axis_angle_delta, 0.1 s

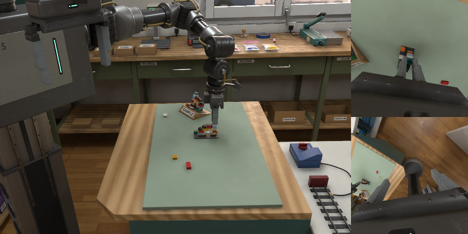R 453 -43 1362, 0 0 -100, 0 -100 0, 110. L 287 577 947, 0 -1 -100, 70 -71 0, 15. Base. Camera 970 -316 1545, -63 63 -46, 72 70 -3

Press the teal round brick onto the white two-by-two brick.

right position: 0.2 0.3 0.0; rotation: -0.84 0.54 0.02 0.2
left position: 0.0 0.0 0.0; rotation: 0.58 -0.81 0.00 0.7; gripper: 3.0
